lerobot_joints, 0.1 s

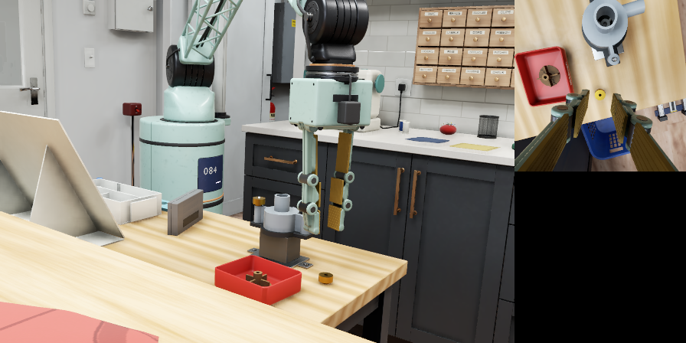R joints 32 57 67 0 55 -9, 865 -532 938, 2 -1 -100, 40 92 0, 40. Torso joints 153. Camera 1314 -1351 1196, -58 79 -19, 80 60 4
{"j1.pos": 32.5, "j2.pos": 56.6, "j3.pos": 67.5, "j4.pos": -0.1, "j5.pos": 54.6, "j6.pos": -9.1, "grip.pos": 23, "t1.pos": 153.4}

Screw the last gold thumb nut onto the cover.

{"j1.pos": 32.3, "j2.pos": 59.2, "j3.pos": 65.1, "j4.pos": 0.0, "j5.pos": 54.7, "j6.pos": -27.5, "grip.pos": 23, "t1.pos": 153.4}
